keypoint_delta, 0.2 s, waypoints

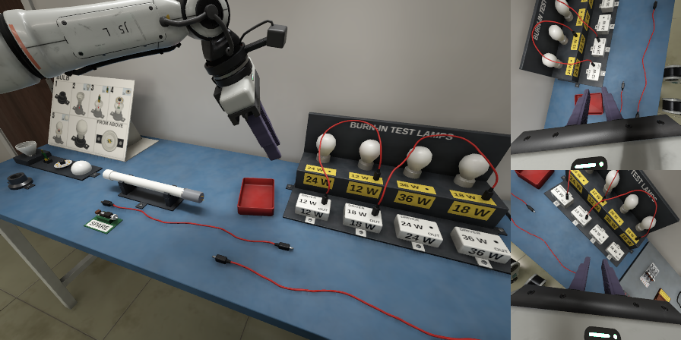R 380 211 218, 9 89 45, 94 -22 26, 29. L 37 222 425, 42 89 20, 0 22 -98, 29. Base. Camera 453, 0 55 84, 100 0 0

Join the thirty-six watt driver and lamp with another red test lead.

R500500500501501500501501500 L500500500500499500500499500 B501500502
